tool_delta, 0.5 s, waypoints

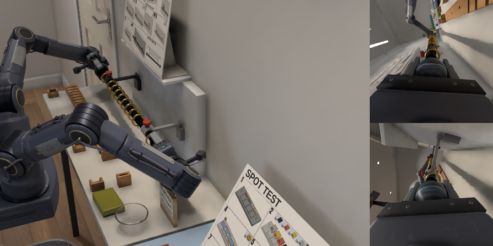R -98 807 1368, -40 -1 92, 27 95 12, 59. L -344 807 1943, 39 0 -92, 34 93 15, 59. Base. Camera 954, -1 47 88, 100 2 0

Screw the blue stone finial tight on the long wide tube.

R500501501499500443511 L500500500501500628490 B500500500
